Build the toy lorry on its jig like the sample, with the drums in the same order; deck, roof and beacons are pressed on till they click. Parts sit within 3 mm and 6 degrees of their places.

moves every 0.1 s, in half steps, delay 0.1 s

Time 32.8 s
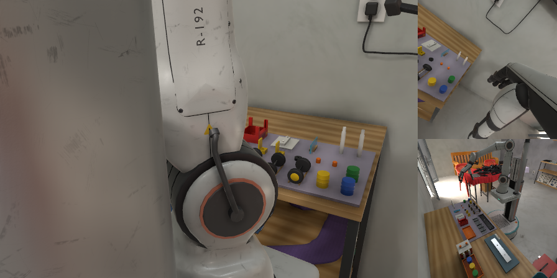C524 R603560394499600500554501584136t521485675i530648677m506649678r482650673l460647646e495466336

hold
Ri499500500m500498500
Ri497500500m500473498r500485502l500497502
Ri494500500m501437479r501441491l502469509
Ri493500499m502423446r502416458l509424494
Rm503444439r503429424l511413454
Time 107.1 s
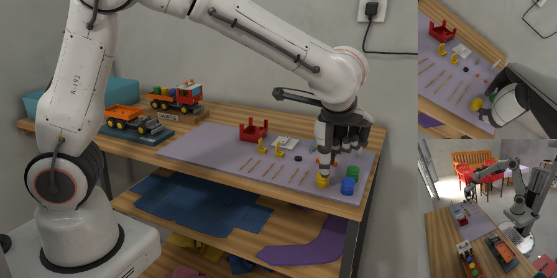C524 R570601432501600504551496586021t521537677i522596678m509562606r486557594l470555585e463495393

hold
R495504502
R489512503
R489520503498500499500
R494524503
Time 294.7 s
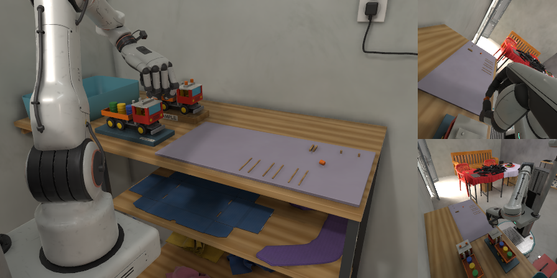C524 R459581510513599496581487443000t524552654i526581657m509564589r486561580l469560572e428497427

R430498531499496502500
R456512520501496503500
R482520509
R497514501
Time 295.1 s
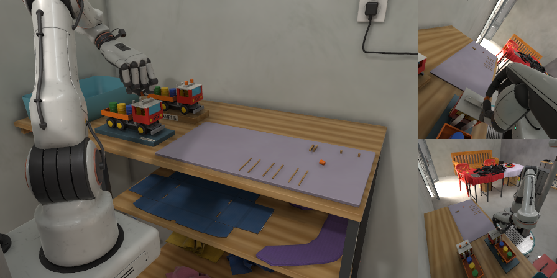C524 R443580517513599495583486447000t524552654i526581657m509564589r486561580l469560572e423500434

hold
hold
hold
hold
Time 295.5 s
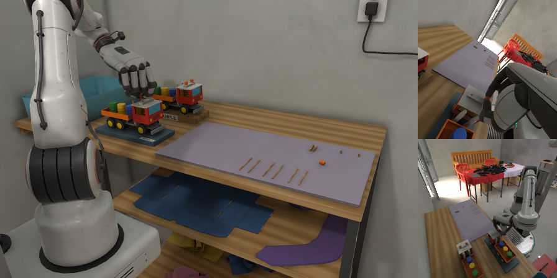C524 R443582517513599495584487447000t524552654i526581657m509564589r486561580l469560572e423500434

R504500497
hold
hold
hold
R501500498498500499500
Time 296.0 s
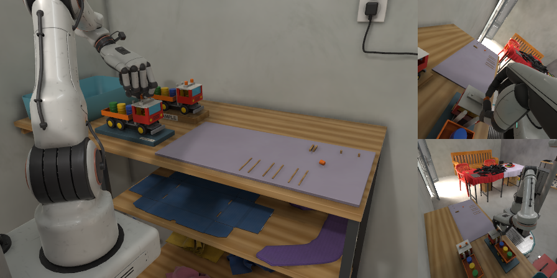C524 R443583517512599496584487447000t524552654i526581657m509564589r486561580l469560572e423500434

R500502496496500498500
R499504497496500498500
R499504497
R501506498
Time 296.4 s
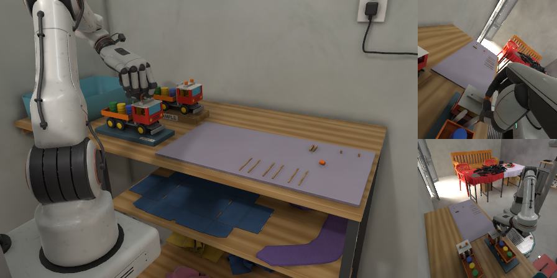C524 R443584517514599493584485447000t524552654i526581657m509564589r486561580l469560572e422501435

R502506496
R502506496
R501504498
R501502498
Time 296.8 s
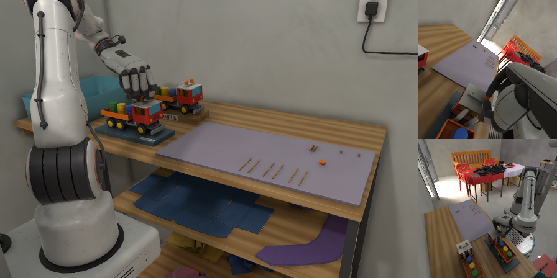C524 R443585517514599493584485447000t524552654i526581656m509564589r486561580l469560572e422501435

R501502498
hold
hold
Rt500501500i500498499
R499498497t500500501i500499500
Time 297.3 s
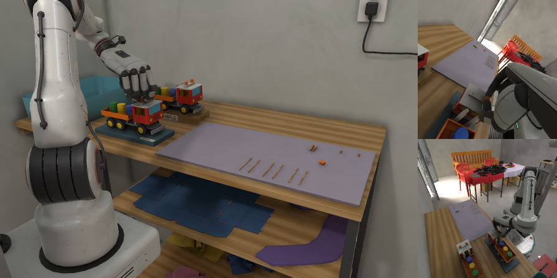C524 R443585517514599494584485447000t524552654i526581656m509564589r486561580l469560572e422501436

Rt500499500i500501500
Rt500498500i500502500
Rt500497500i500502500
R501498498t500497500i500503500
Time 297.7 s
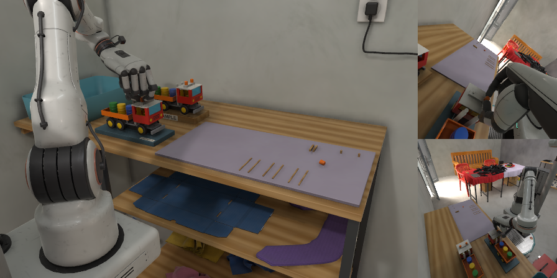C524 R443585517513599493584485447002t524550654i526583656m509564589r486561580l469560572e422501436

R502490496503506508500t500497500i500504500
R503484495508510515500m500499506r500499502l501497503
R505480496509512518500t500498500i499502500m500497510r500497509l500498504
R502482496507512517500m500498512r500499507l501497508
